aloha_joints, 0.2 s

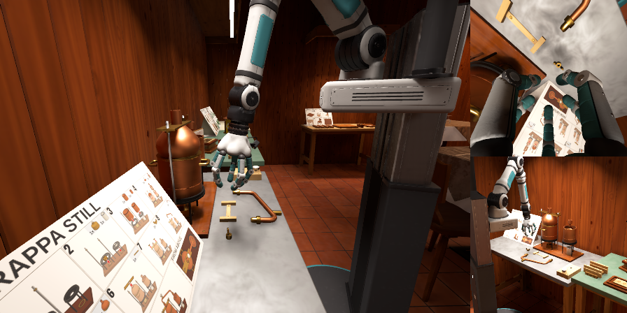R joints -38 41 125 -15 2 -48, 416 278 179, 17 12 -98, -21 97 8, 52, tips 0 -35 146, 33 -11 146, 20 28 147, -20 27 147, -33 -10 147. Torso joints 842. Base. Camera 189 844 425, 33 -91 -26, -94 -34 -2
[-0.667, 0.720, 2.176, -0.270, 0.042, -0.842, 0.33, 0.000, -0.035, 0.146, 0.033, -0.011, 0.146, 0.020, 0.028, 0.147, -0.020, 0.027, 0.147, -0.033, -0.010, 0.147, 0.842, 0.000, 0.000, 0.000]

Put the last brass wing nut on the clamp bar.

[-0.687, 0.835, 2.047, 0.022, 0.146, -1.401, 0.33, 0.000, -0.034, 0.146, 0.033, -0.011, 0.147, 0.020, 0.027, 0.146, -0.020, 0.027, 0.147, -0.033, -0.011, 0.146, 0.842, 0.000, 0.000, 0.000]
